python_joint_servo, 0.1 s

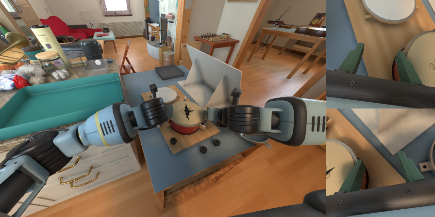R joints 122 61 -102 132 -146 81 93, 538 -287 88, 72 -18 -67, -24 -97 -1, 61. L joints 101 10 -76 100 -155 87 69, 595 -46 86, 72 -15 -67, -21 -98 0, 60. Torso joints 330. Base. Head -7 44. Camera 220 -10 455, 72 -9 -69, -13 -99 0
right.servo_j([2.137, 1.067, -1.773, 2.302, -2.550, 1.406, 1.631])
right.gripper.move(0.061)
left.servo_j([1.757, 0.178, -1.321, 1.743, -2.700, 1.511, 1.197])
left.gripper.move(0.060)
torso.move(0.330)
base.move(0.000, 0.000, 0.000)
head.move(-0.131, 0.764)

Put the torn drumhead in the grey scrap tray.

right.servo_j([2.131, 1.039, -1.767, 2.292, -2.549, 1.411, 1.640])
right.gripper.move(0.062)
left.servo_j([1.757, 0.162, -1.323, 1.733, -2.698, 1.503, 1.197])
left.gripper.move(0.062)
